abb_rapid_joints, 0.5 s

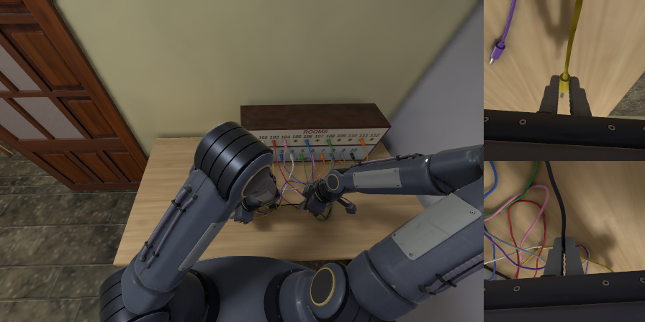R joints 26 23 14 130 -29 21 -50, 354 -224 112, 13 23 -96, -88 47 0, 3. L joints -58 64 -20 107 -25 48 151, 340 37 70, 5 49 -87, -100 9 0, 13. Torso joints 587. Base. Head 0 52. Camera 47 -2 774, 61 0 -79, 0 -100 0
T_ROB_R: MoveAbsJ [25.8,23.1,13.9,130.2,-29.4,21.1,-49.6], vmax, fine, tool0;
T_ROB_R: g_MoveTo 2.9;
T_ROB_L: MoveAbsJ [-57.7,63.9,-19.6,107.1,-25.1,48.1,150.8], vmax, fine, tool0;
T_ROB_L: g_MoveTo 12.7;
Set_torso [586.9];
Set_base [0.0,0.0,0.0];
Set_head [0.1,52.1];

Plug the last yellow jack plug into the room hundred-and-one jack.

T_ROB_R: g_MoveTo 0.0;
T_ROB_L: MoveAbsJ [-56.7,56.9,-19.0,102.6,-42.4,45.4,124.0], vmax, fine, tool0;
T_ROB_L: g_MoveTo 0.0;
